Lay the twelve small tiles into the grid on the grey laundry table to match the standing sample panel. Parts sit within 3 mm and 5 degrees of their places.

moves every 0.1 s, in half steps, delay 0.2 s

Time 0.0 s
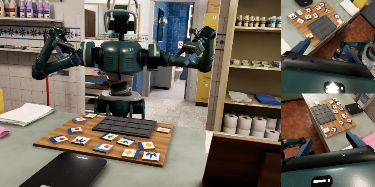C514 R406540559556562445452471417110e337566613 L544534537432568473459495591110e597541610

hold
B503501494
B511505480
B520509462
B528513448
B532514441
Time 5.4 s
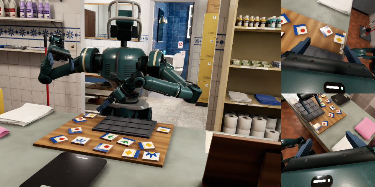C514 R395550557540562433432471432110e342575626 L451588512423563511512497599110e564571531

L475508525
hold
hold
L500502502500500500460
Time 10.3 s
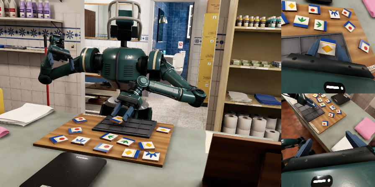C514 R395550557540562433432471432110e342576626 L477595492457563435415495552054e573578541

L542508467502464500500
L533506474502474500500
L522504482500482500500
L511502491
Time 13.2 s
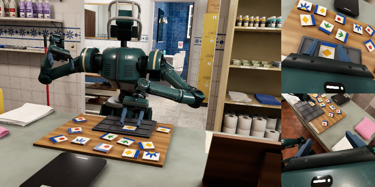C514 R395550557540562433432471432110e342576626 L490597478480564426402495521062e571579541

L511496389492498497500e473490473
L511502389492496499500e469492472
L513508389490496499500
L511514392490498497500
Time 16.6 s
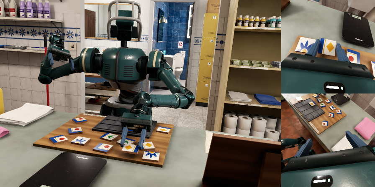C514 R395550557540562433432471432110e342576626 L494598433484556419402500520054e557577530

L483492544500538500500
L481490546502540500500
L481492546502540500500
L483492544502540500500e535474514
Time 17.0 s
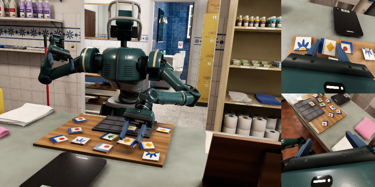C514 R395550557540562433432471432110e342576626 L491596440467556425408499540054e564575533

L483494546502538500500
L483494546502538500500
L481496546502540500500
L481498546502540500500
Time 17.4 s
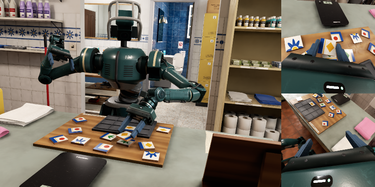C514 R395550557540562433432471432110e342576626 L487595450446558438424498565054e571570536

L481500546502540500500
L483502546502540500500
L483502546502540498500
L482502548500538498500
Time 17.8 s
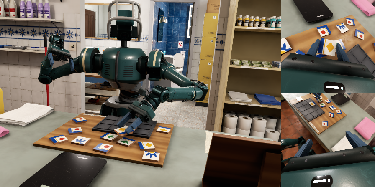C514 R395550557540562433432471432110e342576626 L483594460431558458446497584054e574569537

L482504548500538500500
L483506546502540500500
L483506546502540498500
L483506546502540498500
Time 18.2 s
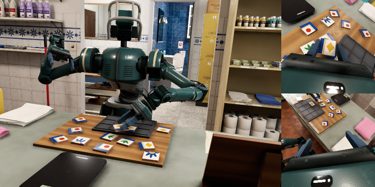C514 R395550557540562433432471432110e342576626 L480595471422559479472497596054e573570537

L483506546500540498500
L483508546500538498500
L485506541502532498500
L491504529502524498500
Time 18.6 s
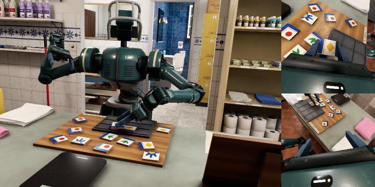C514 R395550557540562433432471432110e342576626 L476596482420560507506496600054e568573534

L494502517500516500500
hold
hold
hold
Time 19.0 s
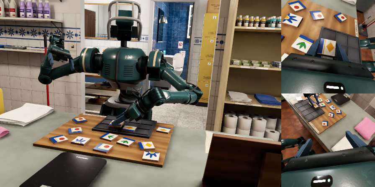C514 R395550557540562433432471432110e342576626 L474597487422560520521495598054e565573533

hold
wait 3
L500510502
L500518504502500498500
L500518502
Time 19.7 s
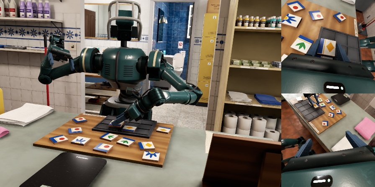C514 R395550557540562433432471432110e342576626 L474597487422560520521495598054e565573533

L500512500
L498506500
L494502497
hold
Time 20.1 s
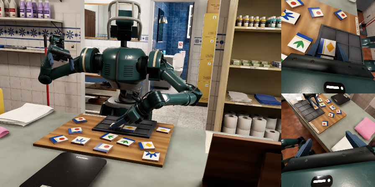C514 R395550557540562433432471432110e342576626 L474600488423560521522494597054e565574533

L498502500500500500510
L500502500500500502508
hold
hold
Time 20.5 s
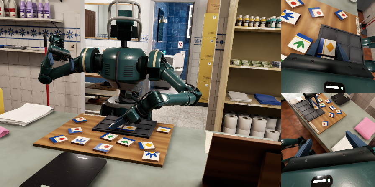C514 R395550557540562433432471432110e342576626 L473601488423560521522494597062e564575533

hold
hold
L500488500500500500504
L496476498500498500500
L483478490500490500500
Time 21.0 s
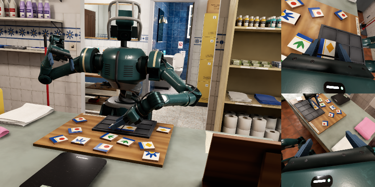C514 R395550557540562433432471432110e342576626 L473601488423560521522494597062e564575533

L466488478500482502500
L449492468498474502500
L440492459498466502500
L434490458498464504500
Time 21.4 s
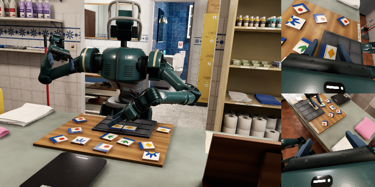C514 R395550557540562433432471432110e342576626 L468597484421559513512494599066e563574532

L435494456498464504500
L435498456496464502500
L435498456496462502500
L435500456498462502500
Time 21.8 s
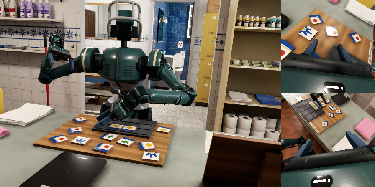C514 R395550557540562433432471432110e342576626 L452595474419558488483496598066e555573527

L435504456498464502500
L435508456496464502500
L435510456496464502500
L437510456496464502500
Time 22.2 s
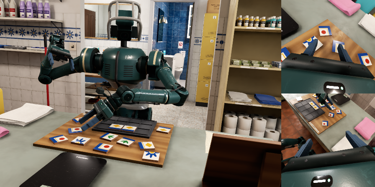C514 R395550557540562433432471432110e342576626 L440596466424557469460498592066e546573524

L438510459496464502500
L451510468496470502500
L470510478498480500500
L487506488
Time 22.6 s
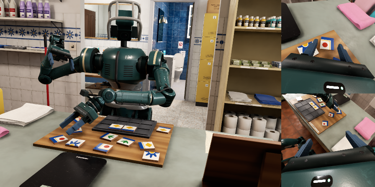C514 R395550557540562433432471432110e342575626 L425598457435554447437499577066e527575521

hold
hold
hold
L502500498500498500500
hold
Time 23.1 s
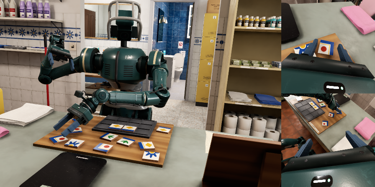C514 R395550557540562433432471432110e342576626 L423599455437554444434500575066e523575521

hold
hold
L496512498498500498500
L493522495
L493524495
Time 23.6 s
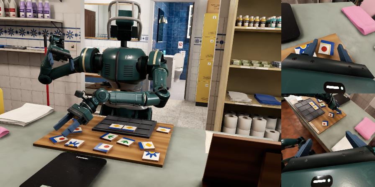C514 R395550557540562433432471432110e342576626 L423599455438554444433500574066e523575522

L496518498
L500514498
L500508500
L500504500
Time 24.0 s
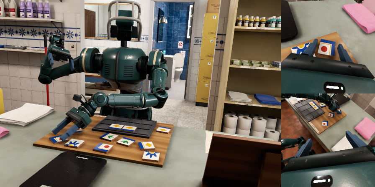C514 R395550557540562433432471432110e342576626 L422603454438555443433501574066e521576522

hold
L500500500500500498481
hold
L500500500500500500500
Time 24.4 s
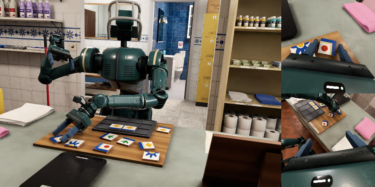C514 R395550557540562433432471432110e342576626 L422604454438555443433501574066e521577522

hold
L500496500
L500476500
L502456502500502500504
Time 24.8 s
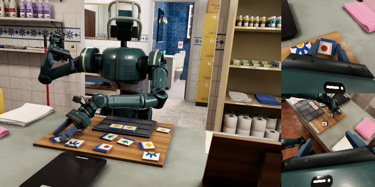C514 R395550557540562433432471432110e342576626 L422604454438555443433501574054e521577522

L516462522500508500500
L529480544502518500500
L543488565502528500500e582494504
L551488580502534500500e594490507
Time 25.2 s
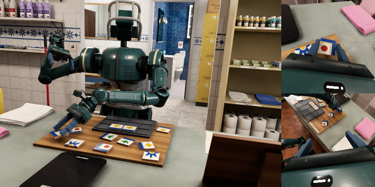C514 R395550557540562433432471432110e342576626 L423598456437555445435501576054e524574521

L556490587504536500500
L556492587504538498500
L556492587504538498500
L556496589504538498500
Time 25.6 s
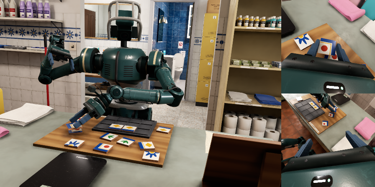C514 R395550557540562433432471432110e342576626 L434595472427556461453500588054e543573523

L556500589504538500500
L558504589504538500500
L558506587502538498500
L556508587502536498500
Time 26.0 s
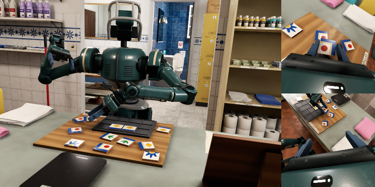C514 R395550557540562433432471432110e342576626 L446594490419557484479498598054e559571529

L556510589504536498500
L555510585504536498500
L544510568502530498500
L529506544500520498500
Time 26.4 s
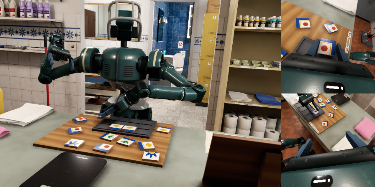C514 R395550557540562433432471432110e342576626 L459596509419558507505496600054e572571537

L514504522502510498500
hold
hold
L500500500
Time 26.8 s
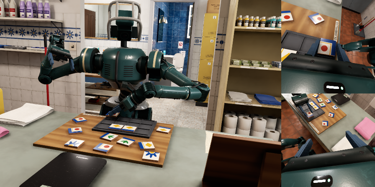C514 R395550557540562433432471432110e342576626 L466597520422559520521495598054e576571541

hold
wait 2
L502508500500502500500
L504516502
L502516502
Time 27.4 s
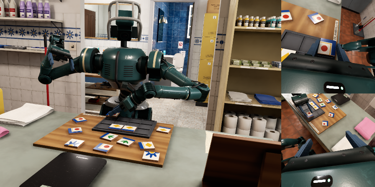C514 R395550557540562433432471432110e342575626 L466597520422559520521494598054e576571541

L500512500
L496506498
L494502497
hold
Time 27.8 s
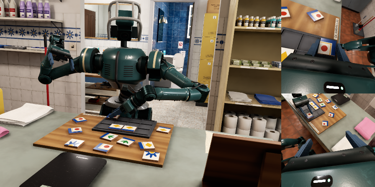C514 R395550557540562433432471432110e342575626 L466600520422559521522494597054e577572541

L500502500500500500510
L500502500500500502508
hold
L500500500500500500500
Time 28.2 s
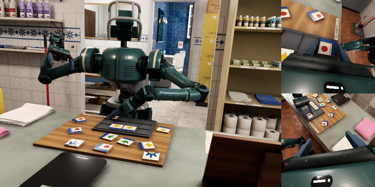C514 R395550557540562433432471432110e342575626 L465601520422559521522494597063e576572541

L500500500
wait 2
L500488500500500500504
L502476496500498500500
L510480483500490500500
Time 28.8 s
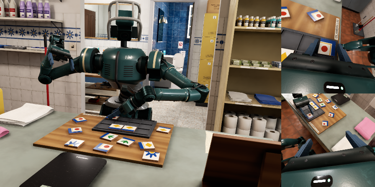C514 R395550557540562433432471432110e342575626 L465601520422558521522494597062e576572541

L518490466500482500500
L526494449500474502500
L532494435498466502500
L536494432498464500500e524478517
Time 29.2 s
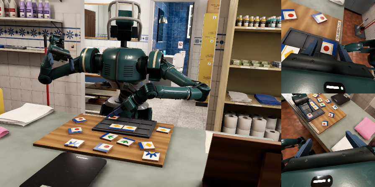C514 R395550557540562433432471432110e342576626 L467597516420559516515494599066e578570542

L536494432498464500500e520478514
L536496430498464502500e516484514
L536496432498464502500
L536496432500464500500
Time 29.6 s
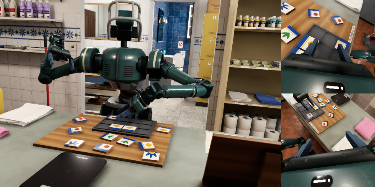C514 R395550557540562433432471432110e342576626 L475596502419558494490496599066e582566545

L536496432498464500500
L536498432498462500500
L536500434498462500500
L536500432498464500500
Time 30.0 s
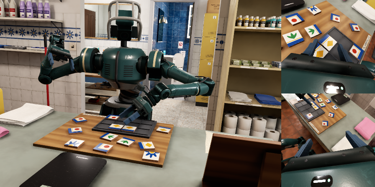C514 R395550557540562433432471432110e342576626 L483595485424558469460497592066e585564547

L536500432498464502500
L536502432498464500500
L536504432500464500500
L536504432500462500500
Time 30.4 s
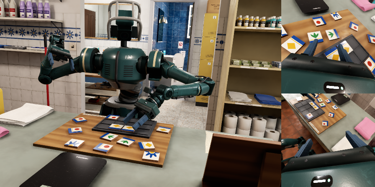C514 R395550557540562433432471432110e342576626 L490595472434557451439498580066e584564547

L536504434498462500500
L536504434498464500500
L536506434498464500500
L538508432498464498500e471510474
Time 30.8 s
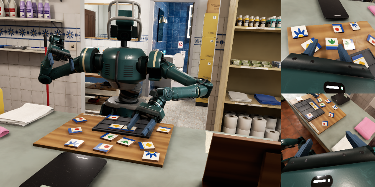C514 R395550557540562433432471432110e342576626 L498596457450557435420498560066e581567544

L538508432498462498500
L538506434498462500500
L535508438500464500500
L528506451500472498500
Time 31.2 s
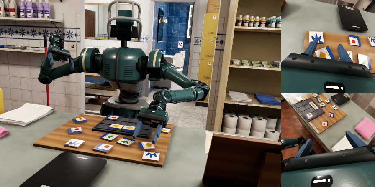C514 R395550557540562433432471432110e342576626 L506597442470556423407500536066e574570538

L516504468498482498500
L508500485498492500500
hold
hold
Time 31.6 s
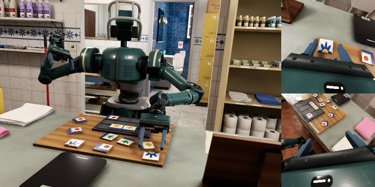C514 R395550557540562433432471432110e342576626 L511599431487556418401500516066e567572534

L500500500
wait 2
L499510494
L499520490502500500500
L497522492
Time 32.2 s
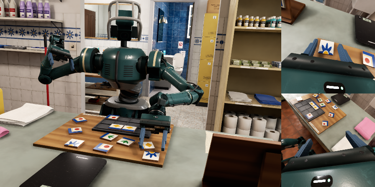C514 R395550557540562433432471432110e342576626 L512599431487556418401500515066e567572534

L498518496
L500514500
L500510500
hold
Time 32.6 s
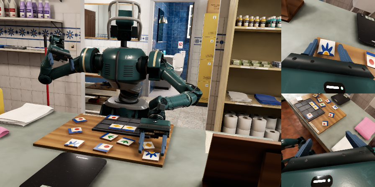C514 R395550557540562433432471432110e342576626 L512603429487556418401500515066e565574533

hold
L500500500500500500481
hold
hold
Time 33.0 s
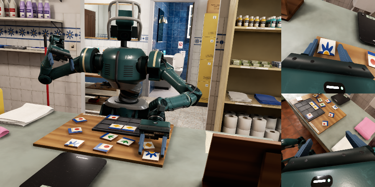C514 R395550557540562433432471432110e342576626 L512604429487556418401500515066e565574533

hold
L500496500
L500476500
L500456502500500500504
